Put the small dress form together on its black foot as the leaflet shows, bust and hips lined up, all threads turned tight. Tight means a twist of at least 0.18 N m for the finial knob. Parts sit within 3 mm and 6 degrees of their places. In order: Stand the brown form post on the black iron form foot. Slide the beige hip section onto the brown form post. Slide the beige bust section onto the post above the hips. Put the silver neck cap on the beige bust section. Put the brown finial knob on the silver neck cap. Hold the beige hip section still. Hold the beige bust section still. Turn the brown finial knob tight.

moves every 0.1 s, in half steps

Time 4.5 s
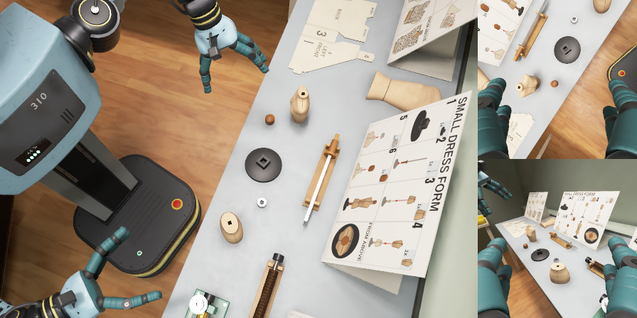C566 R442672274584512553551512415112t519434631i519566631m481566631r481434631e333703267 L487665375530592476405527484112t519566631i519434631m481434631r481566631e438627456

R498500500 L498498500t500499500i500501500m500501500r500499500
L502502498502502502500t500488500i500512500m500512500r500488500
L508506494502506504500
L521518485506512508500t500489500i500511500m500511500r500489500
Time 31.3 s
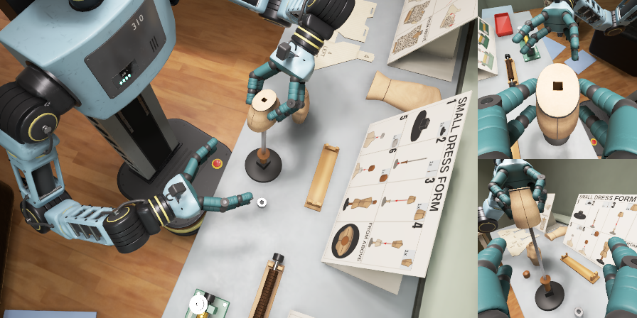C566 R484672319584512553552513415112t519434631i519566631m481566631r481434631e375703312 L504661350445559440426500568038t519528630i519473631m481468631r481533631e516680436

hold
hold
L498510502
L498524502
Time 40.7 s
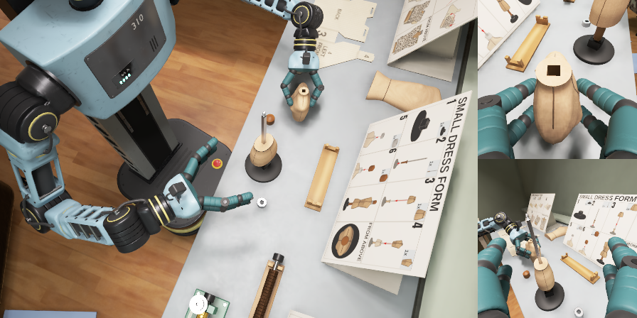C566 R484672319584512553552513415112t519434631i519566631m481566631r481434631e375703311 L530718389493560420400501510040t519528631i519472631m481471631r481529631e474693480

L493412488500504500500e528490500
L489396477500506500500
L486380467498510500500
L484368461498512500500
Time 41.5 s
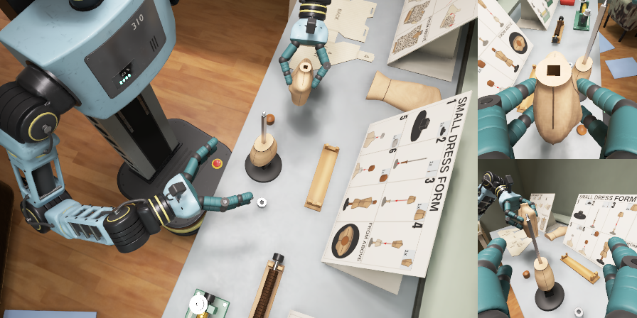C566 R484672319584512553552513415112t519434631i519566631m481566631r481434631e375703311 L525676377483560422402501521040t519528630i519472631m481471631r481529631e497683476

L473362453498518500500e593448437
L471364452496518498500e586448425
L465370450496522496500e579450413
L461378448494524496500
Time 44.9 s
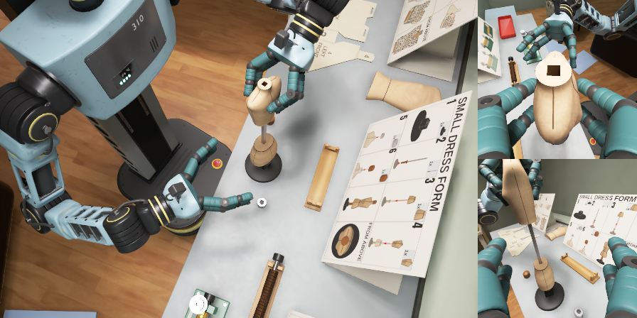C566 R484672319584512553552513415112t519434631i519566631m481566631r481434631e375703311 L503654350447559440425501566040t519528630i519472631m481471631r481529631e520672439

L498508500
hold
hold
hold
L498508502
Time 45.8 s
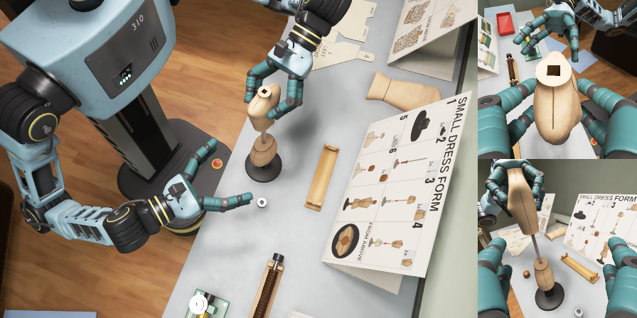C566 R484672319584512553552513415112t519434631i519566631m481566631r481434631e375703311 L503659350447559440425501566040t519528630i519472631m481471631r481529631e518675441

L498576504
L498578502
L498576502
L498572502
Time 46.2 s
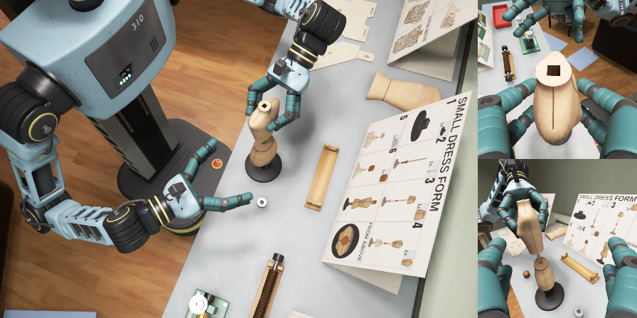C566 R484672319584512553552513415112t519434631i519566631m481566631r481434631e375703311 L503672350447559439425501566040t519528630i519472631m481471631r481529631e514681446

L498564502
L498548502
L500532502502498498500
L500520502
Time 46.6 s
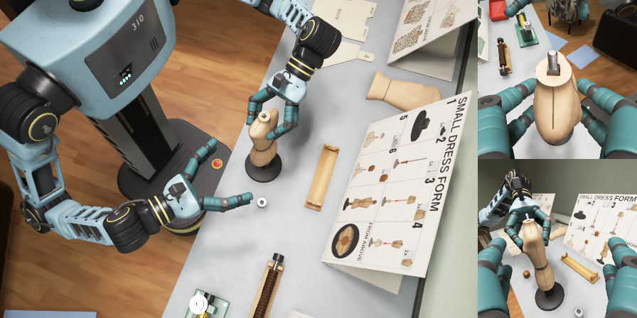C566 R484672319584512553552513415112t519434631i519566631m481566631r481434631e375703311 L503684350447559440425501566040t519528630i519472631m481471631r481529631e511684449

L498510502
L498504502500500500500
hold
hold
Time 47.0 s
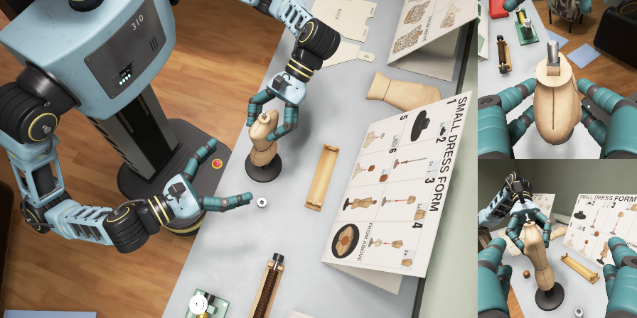C566 R483672319584512553552513415112t519434631i519566631m481566631r481434631e375703311 L503685350447560439425501566040t519528630i519472631m481471631r481529631e511684450

R500510500496498502500t500506500i500494500m500494500r500506500 L498502500t499493499i500513497m500513497r500488497
R502522498492498506500t500512500i500488500m500488500r500512500 L498500502t500498499i500504499m500504499r500496499
R506548494487494513500t500512500 L502496506t500501500i500499500m500499500r500501500
R509572489481492517500t500511500i500489500m500489500r500511500 L511488515t500503500i500497500m500497500r500503500
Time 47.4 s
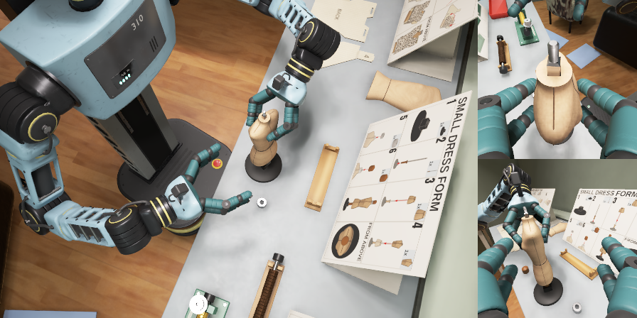C566 R484676319583517554553511416096t519444631i519557632m481557632r481443632e375702310 L503685351447560440425501566042t519529630i519471631m481470631r481530631e511684450

R513602483475490523500t500511500i500489500m500489500r500511500 L524472529t500505500i500495500m500495500r500505500
R515624481469488526500t500511500i500489500m500489500r500511500 L536456544t500518500i500482500m500483500r500517500e507482516
R515638479469486526500t500503500i500495500m500495500r500505500 L545448556502500498500t500517500i500482500m500483500r500517500
R515642481469484526500t500515499i500476498m500476498r500524498e525494483 L549450561506500494500i500486500
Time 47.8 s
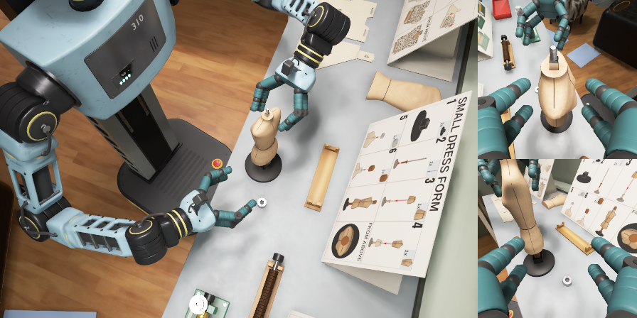C566 R486693316576534555557506418075t519455631i519546632m481546632r481454632e376700306 L508680356448560439425501566061t519539631i519462632m481462631r481539631e512681453

R515634481471486524500t500502500i500497500m500497500r500503500e531500486 L552466567515496483500m500494500r500506500
R517618487473488522500t500517498i500476497m500476497r500524497 L550486571522496471500
R520590499479492515500t500495500i500507500m500507500r500493500 L540514574530500458500
R525566511487496511500 L528538573533510450500
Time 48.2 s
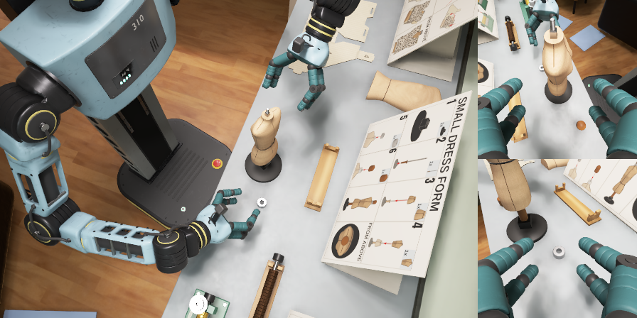C566 R490718313565553554564501423047t519467631i519530631m481530631r481470631e381700304 L518676369458573446424505565079t519548631i519452631m481452631r481548631e514674459

R525542517 L508568568535524444500
R523526517 L491590563535536444500
R513514511 L477606555535538450500
R504506508 L468612546536530458500
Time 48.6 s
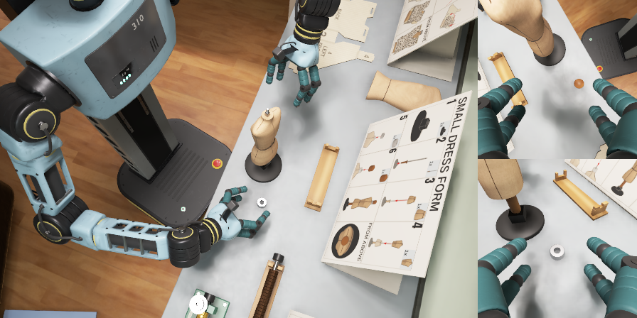C566 R494724316563556553564500423068t519458631i519542631m481542631r481458631e385701305 L518691380478592468439513578080t519548631i519452631m481452631r481548631e513671466

L468614536538510466500
L469614526539490472500
L475600517535474480500
L479582511529470486500
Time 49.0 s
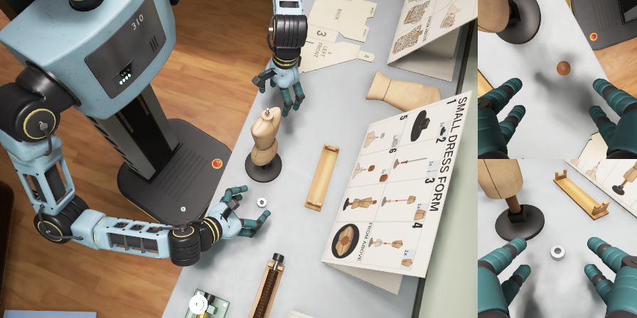C566 R494724316563556553564500423068t519458631i519542631m481542631r481458631e385702305 L514711386495599490441505580080t519548631i519452631m481452631r481548631e512674465

L486556507520472491500
L490534505514480495500
L494516502508488498500
hold
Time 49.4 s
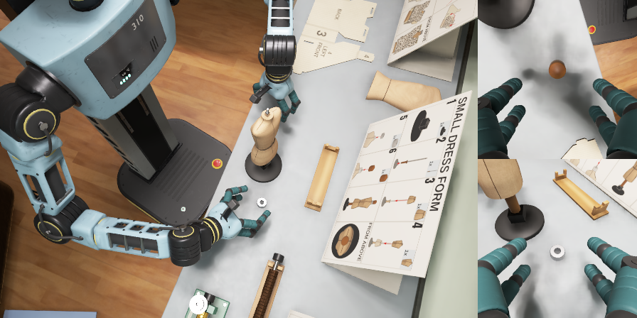C566 R494724316563556553564500423068t519458631i519542631m481542631r481458631e385701305 L512719387500600500430500572080t519548631i519452631m481452631r481548631e511678462

hold
L498500500
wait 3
R498498500
hold
hold
R506506508498500500500t500512500i500489500m500489500r500511500
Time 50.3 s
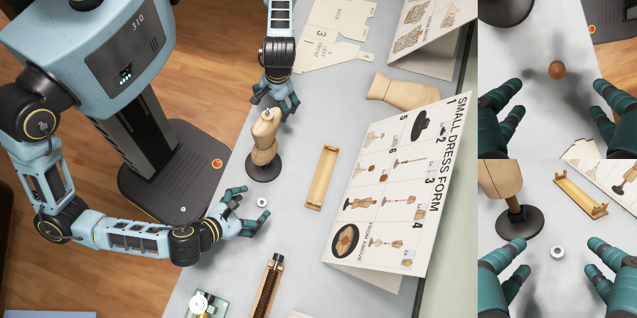C566 R494724316563556553564500423068t519458631i519542631m481542631r481458631e385701305 L512719387500600500430499571080t519548631i519452631m481452631r481548631e511678462

R515512515
R523520523t500512500i500489500m500489500r500511500
R527524525t500503499i500495499m500495499r500505499
R527524525t500506499i500490498m500490498r500510498
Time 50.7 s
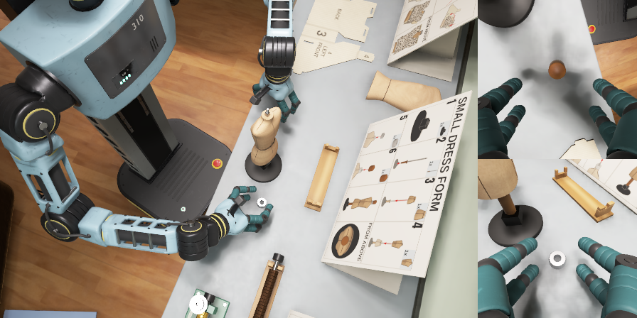C566 R498728319563557553564500423045t519470631i519531631m481531631r481469631e388702306 L512719387500600500430499571080t519548631i519452631m481452631r481548631e511678462

R523522523t500502499i500497499m500497499r500503499
R519516517t500505499i500493499m500493499r500507499
R513512513t500499501i500502501m500502501r500498501
Rt500498501
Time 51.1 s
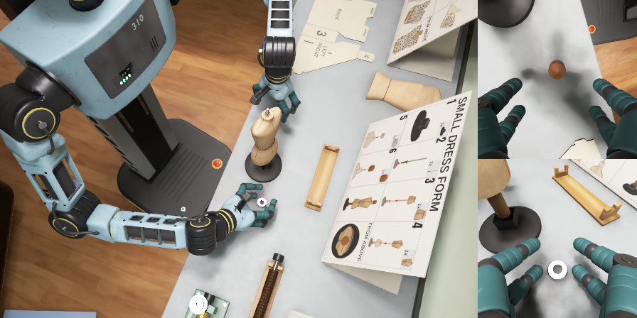C566 R502731322563557553564500423037t519473631i519526630m481526630r481474630e392703308 L512719387500600500430499571080t519548631i519452631m481452631r481548631e511678462

hold
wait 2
R500500500t500506500i500494500m500494500r500506500
R500502500t500512500i500488500m500488500r500512500
Rt500512500i500488500m500488500r500512500
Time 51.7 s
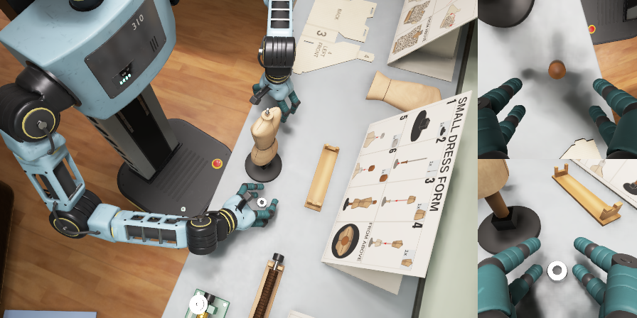C566 R502731322563557553564500423032t519476631i519524631m481524631r481476631e392703308 L512719387500600500430499571080t519548631i519452631m481452631r481548631e511678462

Rt500502499i500497499m500497499r500503499
Rt500504499i500493498m500493498r500507498
Rt500506498i500490496m500488496r500512496
Rt500509498i500488496m500486496r500514496
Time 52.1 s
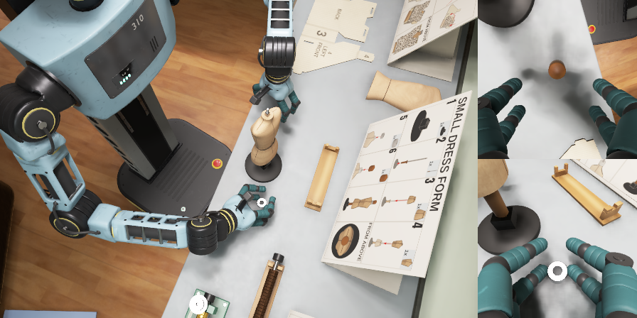C566 R502732322563557553564500423016t519483630i519515630m481519631r481481631e392704308 L512719387500600500430499571080t519548631i519452631m481452631r481548631e511678462

Rt500506498r500513496
Rm500488496
hold
hold
R498488500e502502504
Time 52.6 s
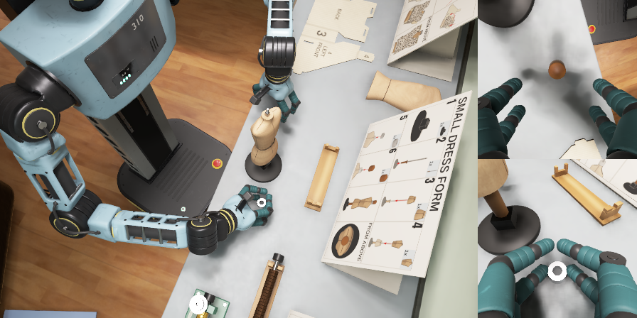C566 R502732322563557553564500423002t519489628i519507627m481518631r481482631e392704308 L512719387500600500430499571080t519548631i519452631m481452631r481548631e511678462

R498472500
R500448500
R504426500502498502500
R510400495502496504500
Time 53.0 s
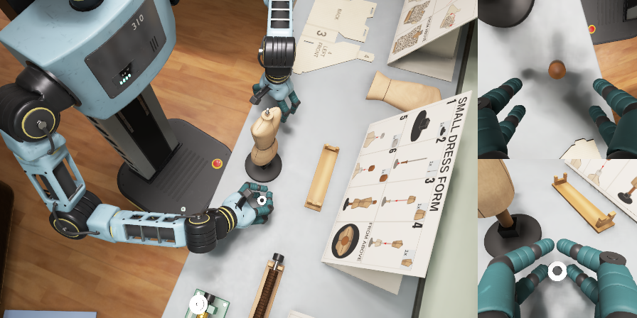C566 R502724322563557553564500423002t519489628i519507627m481518631r481482631e393703307 L512719387500600500430499571080t519548631i519452631m481452631r481548631e511678462

R516380491504492508500e554472463
R521364489505488510500e574462460
R525354489507486510500e586452459
R526350493506486508500e590444461
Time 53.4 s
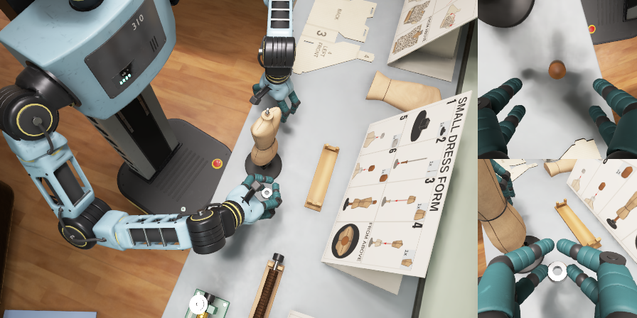C566 R505706321558558557567504426002t519489628i519507627m481518631r481482631e404697300 L512719387500600500430499571080t519548631i519452631m481452631r481548631e511678462

R522348497506488506500e588440467
R519350509506492504500
R513352523506498500500
R507362546508506492500
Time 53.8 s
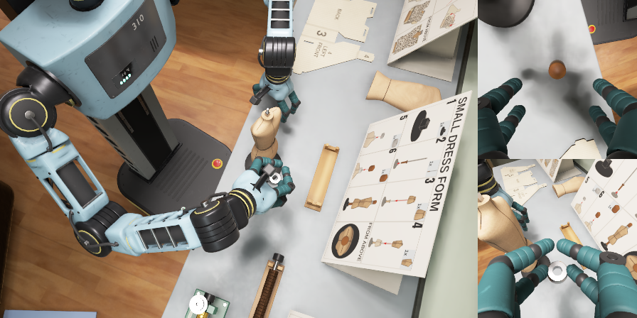C566 R510677321552558562572510431002t519489628i519507627m481518631r481482631e417687295 L512719387500600500430499571080t519548631i519452631m481452631r481548631e511678462

R498376564507512486500e534482504
R490398579505518482500e523498515
R485416585503518482500e519504517
R481434585499514486500e521500515
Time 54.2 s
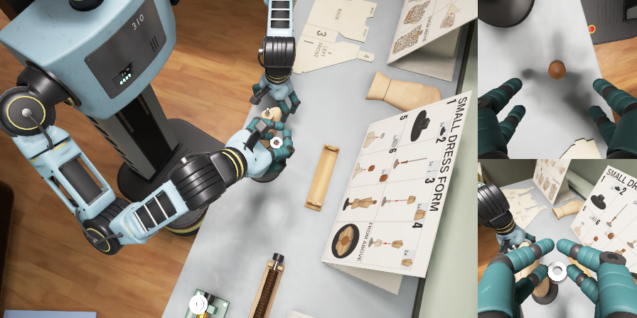C566 R509657334563552558566506425002t519489628i519507627m481518631r481482631e423684296 L512719387500600500430499571080t519548631i519452631m481452631r481548631e511678462

R478448579496510492500
R476462571490504501500
R475476563488500507500
R481498547488496509500
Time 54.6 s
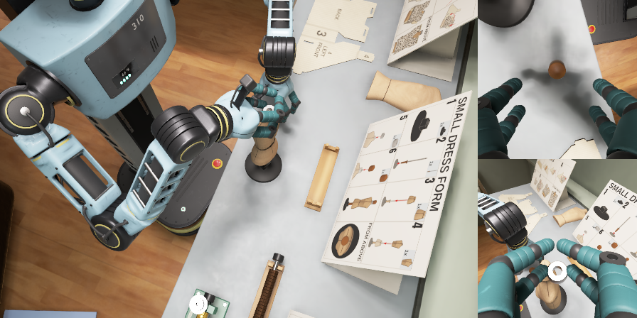C566 R506650346566553553562501422002t519489628i519507627m481518631r481482631e428681297 L512719387500600500430499571080t519548631i519452631m481452631r481548631e511678462

R488518529
R493530514496498504500
R494532504
R496522502
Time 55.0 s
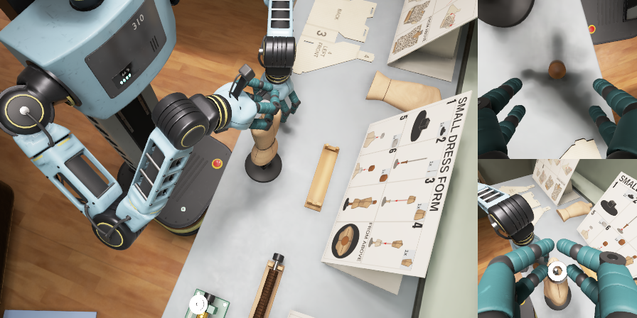C566 R504654350563557552563500423002t519489628i519507627m481518631r481482631e428682298 L512719387500600500430499571080t519548631i519452631m481452631r481548631e511678462

R496510500
hold
hold
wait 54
R498500500
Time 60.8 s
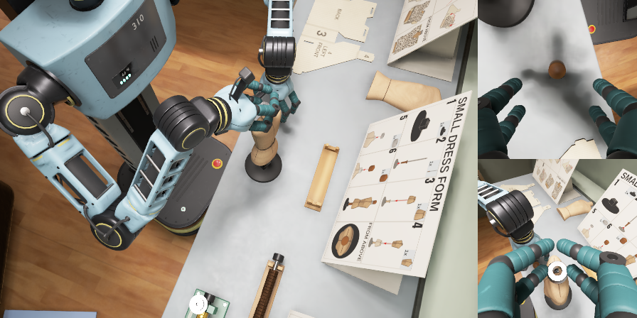C566 R504655350563557552563500423002t519489628i519507627m481518631r481482631e427683298 L512719387500600500430499571080t519548631i519452631m481452631r481548631e511678462

R498504500
R498508500500498500500
R496510498
R496512498
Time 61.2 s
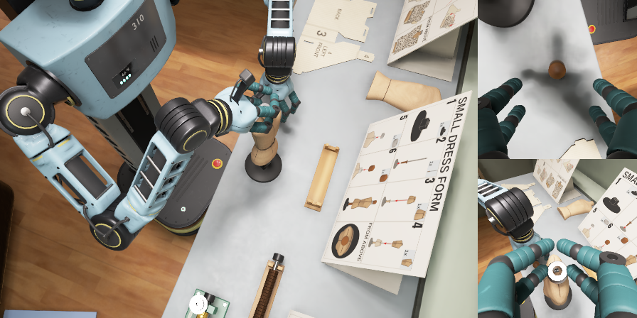C566 R504657350563557552564500423002t519489628i519507627m481518631r481482631e426683298 L512719387500600500430499571080t519548631i519452631m481452631r481548631e511678462

R496512500
R498512500e494512506
R498512500
R498512500
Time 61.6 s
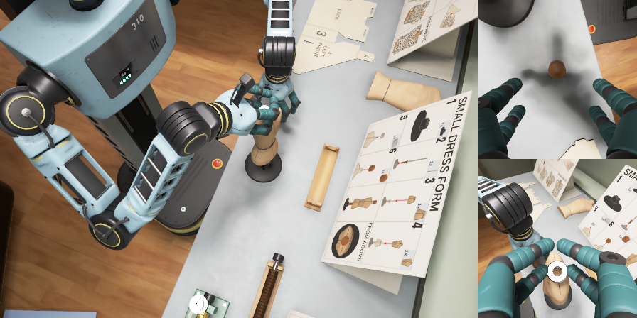C566 R504659350563557553564500423002t519489628i519507627m481518631r481482631e425685298 L512719387500600500430499571080t519548631i519452631m481452631r481548631e511678462

R498512500
R498512500
R498512500
R498514502
